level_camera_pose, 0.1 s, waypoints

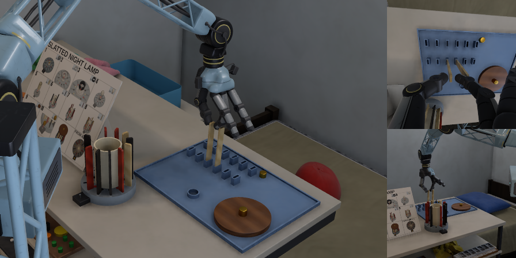R 102 881 1560, 6 100 -8, 66 -10 -75, 15, tips 0 -20 176, 30 125 157, 0 18 178, -30 124 157. Base. Camera 1053, 3 51 86, 100 -5 0
R526720640506600492566490425015t500500500i500500500m500500500r500500500 B500500500

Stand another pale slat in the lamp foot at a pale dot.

R525720640506600492566490425010t500504500i500499501m500496500 B501500500
